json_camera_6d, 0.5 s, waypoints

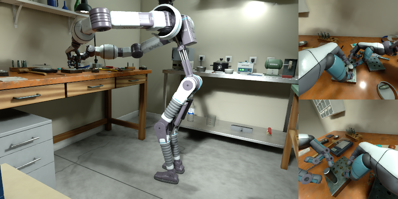R -675 -291 1799, -1 83 -56, -100 -3 -2, 13, tips 21 35 153, 23 81 155, 9 54 93. L -625 -328 1731, 9 73 68, 97 8 -21, 17, tips 22 -31 153, 23 -84 154, 9 -54 92. Base. Camera 1069, 4 -98 -21
{"right": {"position": [-0.675, -0.291, 1.799], "rotation": [0.034, -0.556, -0.831, -0.999, -0.030, -0.021], "gripper": 0.013, "thumb": [0.021, 0.035, 0.153], "index": [0.023, 0.081, 0.155], "middle": [0.009, 0.054, 0.093]}, "left": {"position": [-0.625, -0.328, 1.731], "rotation": [0.207, -0.680, 0.703, 0.974, 0.079, -0.211], "gripper": 0.017, "thumb": [0.022, -0.031, 0.153], "index": [0.023, -0.084, 0.154], "middle": [0.009, -0.054, 0.092]}, "base": [0.000, 0.000, 0.000]}

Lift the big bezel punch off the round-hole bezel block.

{"right": {"position": [-0.676, -0.278, 1.802], "rotation": [0.025, -0.558, -0.830, -1.000, -0.027, -0.013], "gripper": 0.013, "thumb": [0.021, 0.034, 0.153], "index": [0.023, 0.081, 0.155], "middle": [0.009, 0.054, 0.094]}, "left": {"position": [-0.622, -0.316, 1.743], "rotation": [0.220, -0.676, 0.703, 0.972, 0.093, -0.214], "gripper": 0.012, "thumb": [0.021, -0.035, 0.153], "index": [0.024, -0.079, 0.155], "middle": [0.008, -0.055, 0.093]}, "base": [0.000, 0.000, 0.000]}
